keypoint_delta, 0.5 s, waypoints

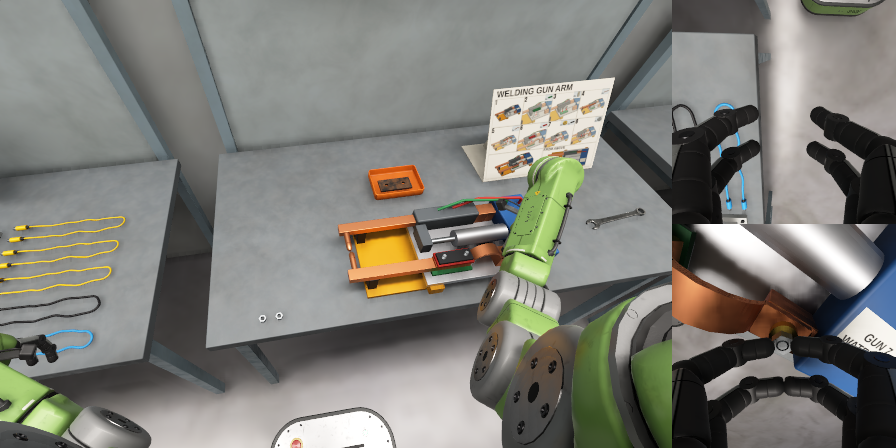R 477 720 425, 12 98 -12, 72 -1 70, 12, tips 18 -15 130, 18 13 131, -18 6 128, -18 -7 128. L -566 654 114, 0 100 0, 16 0 -99, 45, tips 19 31 146, 18 -31 146, -18 -31 147, -18 31 146. Base. Head -9 54. Camera 819, 0 81 58, 100 0 0

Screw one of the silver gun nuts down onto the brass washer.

R500502499515500495502500530t500494500i500507500m500508501r500492501 L500500500502499495500499504i500499500m500499500r500500500 B500500500
